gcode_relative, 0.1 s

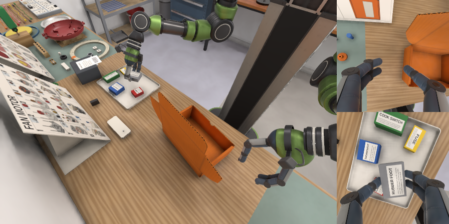R 465 -422 876, 8 -15 -98, -88 -47 0, 45, tips 0 -31 145, 12 31 147, -12 31 147. L 490 204 956, 41 -16 -90, -10 -99 13, 46, tips 0 32 145, 12 -31 147, -12 -32 147. Base. Camera 751 143 1391, -41 -43 -80, -74 68 1

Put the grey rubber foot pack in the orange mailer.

T1 G91 G1 X0.0 Y0.0 Z0.0 A0.0 B0.0 C0.0 S29.5
T2 G91 G1 X-0.2 Y0.4 Z0.0 A0.0 B0.0 C0.0 S46.4
